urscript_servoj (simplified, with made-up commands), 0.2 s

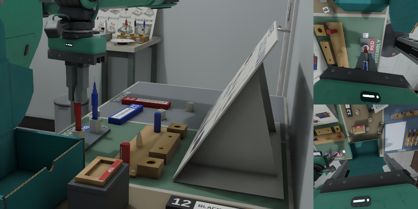R joints 151 70 -124 112 -63 106 -140, 442 -409 1140, 0 0 -100, 0 -100 0, 110. L joints 96 -2 -90 102 96 -89 3, 394 -151 935, -1 0 -100, -98 20 1, 12. Torso joints 551. Camera 737 -879 1156, -22 93 -28, 97 25 4
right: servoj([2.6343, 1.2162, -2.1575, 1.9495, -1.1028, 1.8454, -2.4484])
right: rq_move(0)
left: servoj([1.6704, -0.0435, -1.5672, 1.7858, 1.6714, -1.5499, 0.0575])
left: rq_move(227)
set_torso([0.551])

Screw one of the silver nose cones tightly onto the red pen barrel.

left: servoj([1.6501, -0.0440, -1.5514, 1.7872, 1.6540, -1.5656, -0.4604])
left: rq_move(255)
